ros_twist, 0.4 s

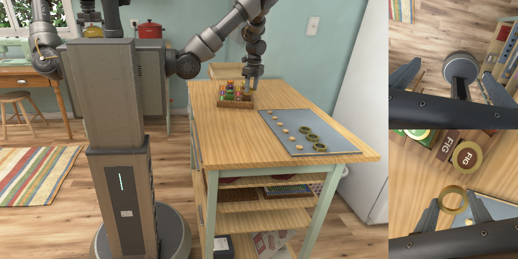R 276 -593 963, 0 -1 -100, 55 -84 0, 50. L 535 235 1181, 0 0 -100, 0 -100 0, 110. Base. Camera -893 -234 1390, 87 -5 -49, -6 -100 1

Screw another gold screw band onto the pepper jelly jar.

right_twist: {linear: {x: 0.123, y: 0.131, z: -0.001}, angular: {x: -0.01, y: 0.00, z: 1.85}}
right_gripper: {position: 0.038}
left_twist: {linear: {x: 0.000, y: 0.000, z: 0.000}, angular: {x: 0.00, y: 0.00, z: 0.00}}
left_gripper: {position: 0.110}
cmd_vel: {linear: {x: 0.000, y: 0.000}, angular: {z: 0.000}}
